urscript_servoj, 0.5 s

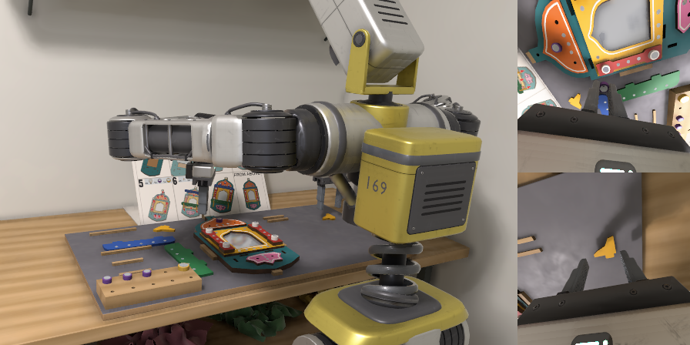R joints 95 47 -116 81 -83 68 32, 504 -298 62, 0 0 -100, 0 -100 0, 58. L joints 81 33 -87 91 83 -89 118, 476 134 106, -1 0 -100, -87 50 1, 16. Torso joints 432. Base. Camera -610 630 509, 83 -50 -25, -50 -86 7
servoj([1.6537, 0.8127, -2.0256, 1.4197, -1.4462, 1.1903, 0.5653]) # right
rq_move(121) # right
servoj([1.4177, 0.5711, -1.5231, 1.5799, 1.4517, -1.5482, 2.0535]) # left
rq_move(217) # left
set_torso([0.432])
set_base([0.000, 0.000, 0.0000])

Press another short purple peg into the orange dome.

servoj([1.6533, 0.8131, -2.0253, 1.4196, -1.4454, 1.1901, 0.5645]) # right
servoj([1.3730, 0.3328, -1.5283, 1.2245, 1.4052, -1.4904, 1.9397]) # left
rq_move(255) # left
set_base([0.000, 0.000, -0.0003])
